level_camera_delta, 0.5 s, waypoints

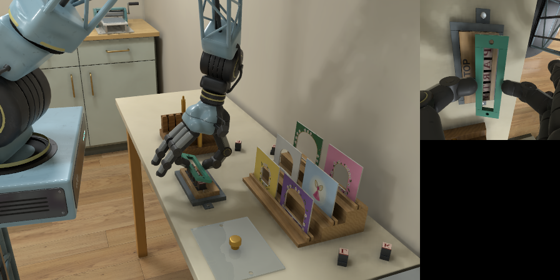R -34 515 924, -23 97 -8, -91 -24 -33, 34, tips 0 -30 159, 30 97 176, 0 27 160, -30 96 176. Camera 1378, 0 43 90, 100 -1 0

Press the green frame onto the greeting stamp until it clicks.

R503506500503499490486t500508497i500501500m500490497r500500500
